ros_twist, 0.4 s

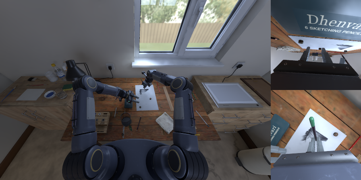R 689 -101 68, 19 18 -97, 68 -73 0, 7. L 542 -24 43, 3 -79 -62, 100 4 0, 40. Base. Head 0 50. Camera 52 0 781, 64 0 -77, 0 -100 0

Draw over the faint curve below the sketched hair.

right_twist: {linear: {x: -0.018, y: 0.006, z: -0.008}, angular: {x: 0.13, y: -0.17, z: -0.11}}
right_gripper: {position: 0.000}
left_twist: {linear: {x: 0.001, y: 0.001, z: -0.015}, angular: {x: 0.00, y: 0.00, z: 0.00}}
left_gripper: {position: 0.040}
cmd_vel: {linear: {x: 0.000, y: 0.000}, angular: {z: 0.000}}
head: {pan: 0.00, tilt: 0.00}
